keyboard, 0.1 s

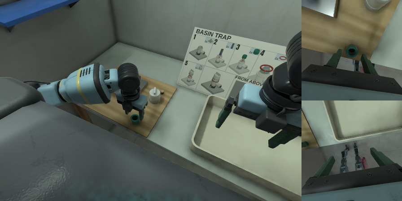R 228 321 171, 0 100 0, 90 0 -44, 110. L -70 523 364, 0 100 1, 90 0 -44, 60. Base. Head 26 50. Camera 1426, 0 76 64, 100 0 0

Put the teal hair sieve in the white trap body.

L> f7
